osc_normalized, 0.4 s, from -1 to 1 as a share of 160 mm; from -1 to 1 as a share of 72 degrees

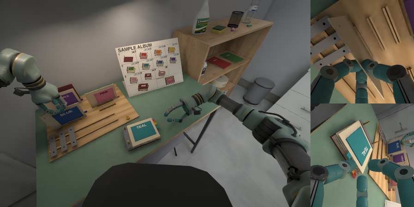R 479 -37 77, -40 85 -33, 67 52 53, 22, tips 0 -19 147, 16 9 147, -16 9 147. L 449 469 127, 5 4 -100, 79 61 7, 0, tips 0 8 147, 6 -5 146, -6 -5 146. Base. Camera 106 6 560, 68 4 -73, 5 -100 0

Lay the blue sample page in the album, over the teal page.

[-0.004, 0.069, 0.076, 0.103, -0.123, 0.029, 0.69, 0.000, 0.000, 0.000, 0.000, 0.000, 0.000, 0.000, 0.000, 0.000, -0.031, -0.024, 0.236, 0.019, -0.023, 0.000, 0.87, 0.000, 0.000, 0.000, 0.005, 0.008, 0.003, -0.008, 0.007, 0.003, 0.000, 0.000, 0.000]
